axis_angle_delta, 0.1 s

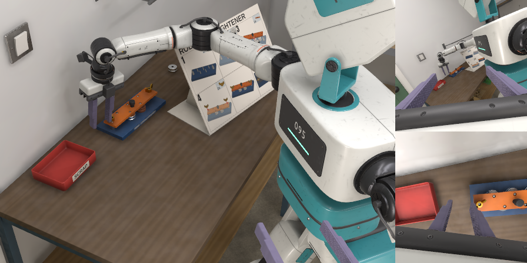R 510 -555 81, 11 -8 -99, -92 -39 -7, 46. L 287 242 347, -8 -99 -7, -97 9 -23, 128. Base. Camera 701 837 1157, -27 -73 -63, -94 34 0

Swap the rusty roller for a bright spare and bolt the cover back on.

right position: -2.6 0.4 0.0; rotation: 0.11 -0.03 -0.99 6.5; gripper: 4.6
left position: 0.0 0.0 0.0; rotation: 0.25 -0.07 -0.97 0.1
base: 0.0 0.0 0.0
